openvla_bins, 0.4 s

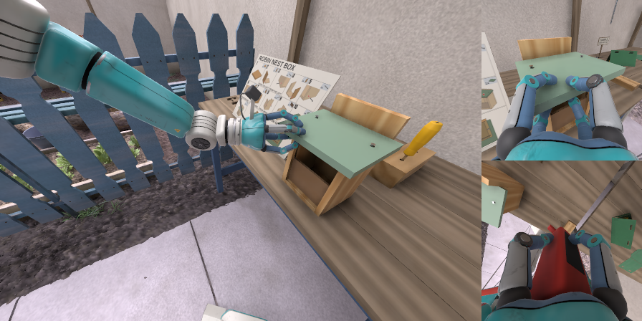R 449 -89 42, 0 74 68, 26 65 -71, 34, tips 0 -24 122, 22 0 122, 0 23 122, -25 0 122. L 128 -60 361, 100 3 -1, -1 -5 -100, 17, tips 0 18 121, 19 0 122, 0 -13 123, -13 0 122. Base. Head 12 42. Camera 1243, 0 -74 -67

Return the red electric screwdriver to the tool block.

126 128 128 128 128 128 39 128 128 128 128 128 128 128 128 128 128 128 128 147 150 105 128 138 139 4 128 128 128 128 128 128 128 128 128 128 128 128 152 126 143 128 128
